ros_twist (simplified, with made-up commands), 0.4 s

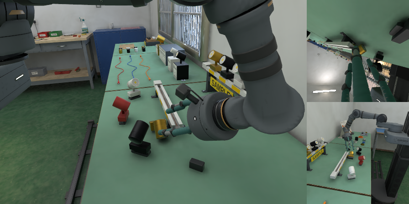R 512 117 74, -38 76 -53, -1 -58 -82, 64. Camera 411 -356 382, 10 90 -44, 99 -13 -5

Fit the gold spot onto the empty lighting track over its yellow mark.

twist: {linear: {x: -0.011, y: 0.010, z: -0.015}, angular: {x: -0.02, y: 0.01, z: 0.00}}
gripper: {position: 0.064}
